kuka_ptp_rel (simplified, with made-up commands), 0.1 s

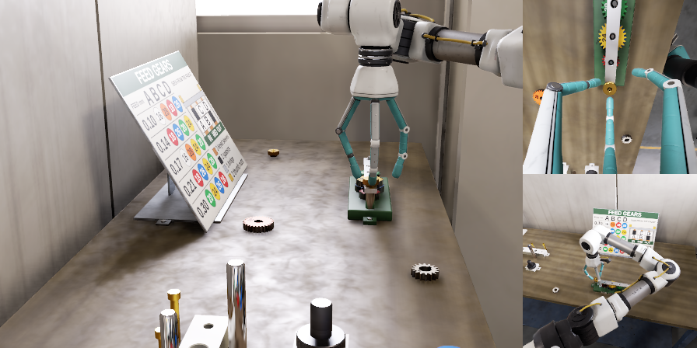R joints 74 95 -55 122 -81 100 101, 338 -394 977, 1 1 -100, -31 95 0, 61, tips 0 -26 199, 52 25 203, -22 13 199. Torso joints 294. Base. Camera 1200 430 1324, -57 -77 -28, -80 60 -1

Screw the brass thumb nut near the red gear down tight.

PTP_REL {A1 0.20, A2 -0.29, A3 0.46, A4 -0.33, A5 0.30, A6 0.79, A7 0.05}
GRIP(41.3)
SET_index({index_x -3.8, index_y -1.9, index_z -0.8})
